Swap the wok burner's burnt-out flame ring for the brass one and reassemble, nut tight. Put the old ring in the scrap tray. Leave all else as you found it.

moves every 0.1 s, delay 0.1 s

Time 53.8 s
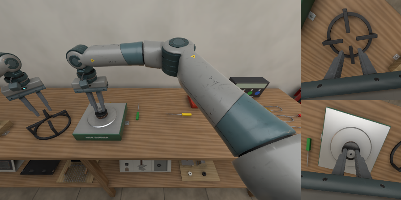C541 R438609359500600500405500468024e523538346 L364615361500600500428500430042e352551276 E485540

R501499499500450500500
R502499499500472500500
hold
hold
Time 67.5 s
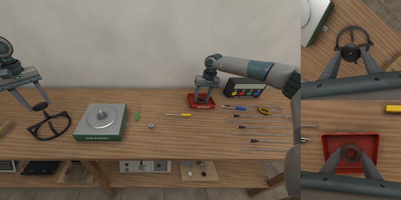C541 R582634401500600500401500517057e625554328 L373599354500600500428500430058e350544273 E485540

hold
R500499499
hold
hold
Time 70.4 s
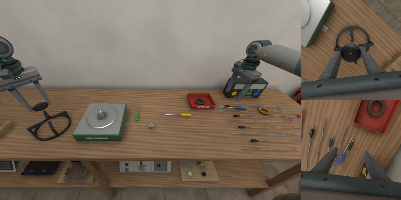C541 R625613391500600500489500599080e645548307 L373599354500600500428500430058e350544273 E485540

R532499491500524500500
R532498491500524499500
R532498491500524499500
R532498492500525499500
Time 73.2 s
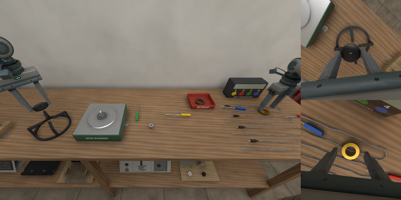C541 R673629380500600500597500523080e650554298 L373599354499600500428499430058e349545273 E485540

R499515498
R499514498
R499509498
hold
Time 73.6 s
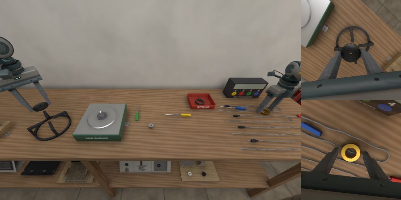C541 R673634380500600500597500523076e650556298 L373599354499600500428499430058e349545273 E485540

hold
hold
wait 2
R499498499500500500473
hold
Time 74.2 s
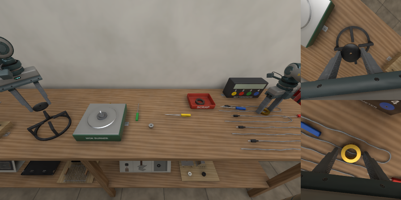C541 R673635380500600500597500523076e650556298 L373599354499600500428499430058e349545273 E485540

hold
hold
R499492499500499500500
R499480499500498500500
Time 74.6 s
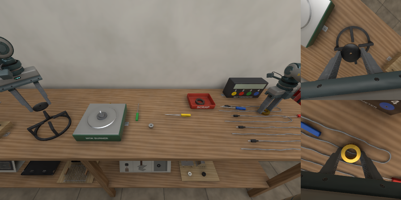C541 R673635380500600500597500523057e650556298 L373599354499600500428499430058e349545273 E485540

R494464499500495500490e501488499 Le502500503
R487449497500491500500
R475442496500488500500
R463443494500486500500
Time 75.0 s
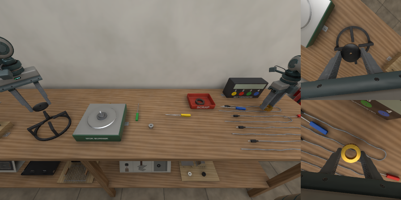C541 R669622380500600500595500531057e651552296 L373599354499600500428499430058e349545273 E485540

R463455495500487500500
R474472496
hold
hold
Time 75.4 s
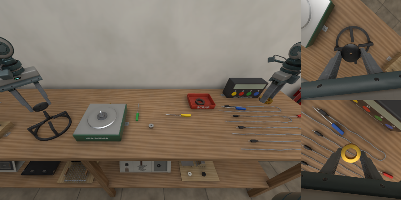C541 R660611379500600500591500541057e653550294 L373599354500600500428500430058e350545273 E485540

hold
hold
hold
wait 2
R498498499
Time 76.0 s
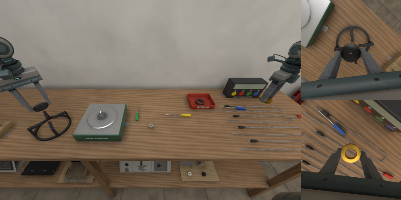C541 R660611379500600500591500541057e652550294 L373599354499600500428499430058e349545273 E485540

hold
hold
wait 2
R491485497500497500500
R480474496500493500500
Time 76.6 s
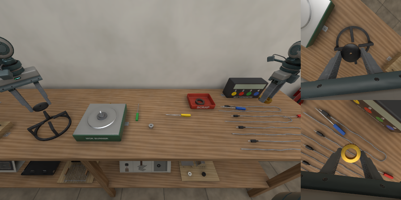C541 R659610379500600500591500542057e652550294 L373599354499600500428499430058e349545273 E485540

R461470495500489500500
R445476493500486500500
R434485492500485500500
R429492491500485500500
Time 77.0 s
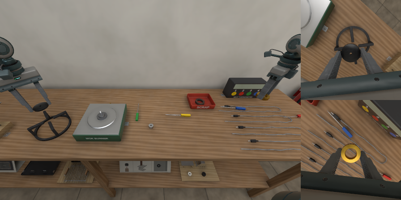C541 R647603378500600500585499552057e653549293 L373599354499600500428499430058e349545273 E485540

R427497491499484501500
R426498491499484501500e491494516
R426499491499484501500e489492519
R425498491500484501500e487492522
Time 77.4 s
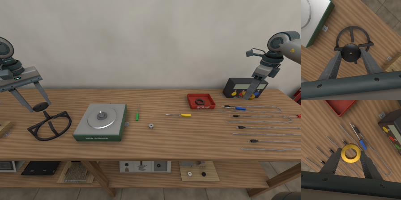C541 R623602376501600500575500567057e651548297 L373599354499600500428499430058e349545273 E485540

R425498491500484501500e485491524
R425498491500485501500
R426499491499485501500
R425499491499484501500
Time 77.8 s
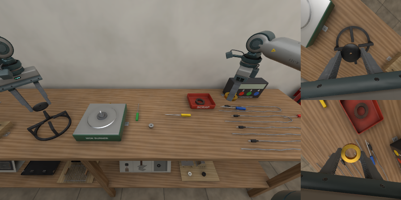C541 R599601374501600500562499579057e646545305 L373599354499600500428499430058e350545273 E485540

R425499491500484501500
R426499491500484500500
R426499491500485501500e466490538
R426498491500485501500e462488539
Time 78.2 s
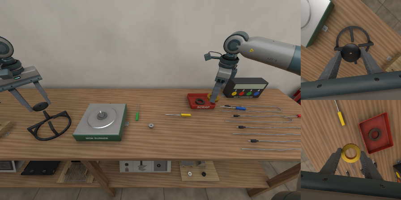C541 R575601371501600500547500589057e637542316 L373599354499600500428499430058e350545273 E485540

R427498491500484501500e458487539
R427498491500484500500
R427498491500484500500
R427498491500485501500
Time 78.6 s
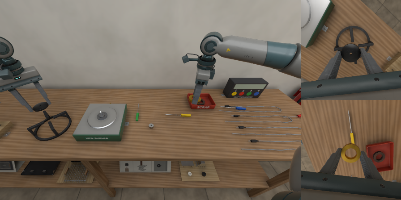C541 R551601369501600500530500595057e623538329 L373599354499600500428499430058e350545273 E485540

R427498491500485501500
R427499491500484501500e441493534
R427499492500484501500e439492531
R427499492500484501500
